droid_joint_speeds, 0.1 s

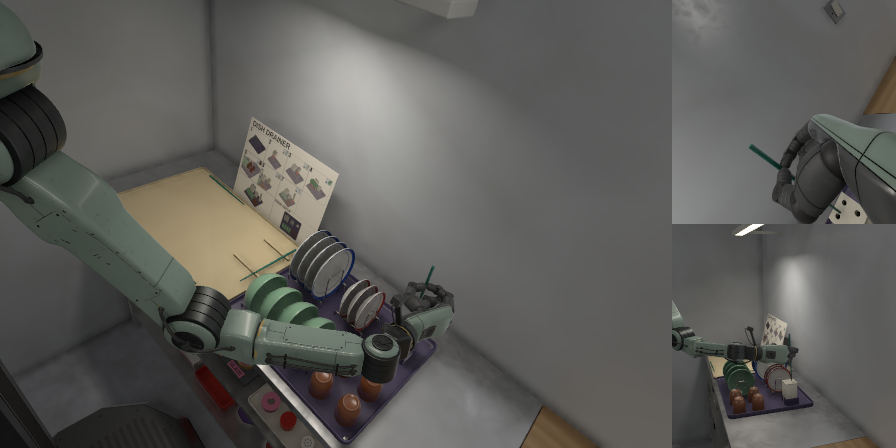R joints 47 32 63 76 -57 9, 726 -358 1058, 69 71 -16, 71 -70 -6, 0, tips 23 45 128, 26 64 131, 8 53 80, -13 50 71. Torso joints 704. Base. Camera 60 -622 1729, 59 51 -63, 74 -65 16

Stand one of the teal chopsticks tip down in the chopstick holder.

[-0.02, 0.04, -0.14, 0.06, 0.04, -0.11, 1.00, 0.000, 0.000, 0.000, 0.000, 0.000, 0.000, 0.000, 0.000, 0.000, 0.000, 0.000, 0.000, 0.000, 0.000, 0.000, 0.00]
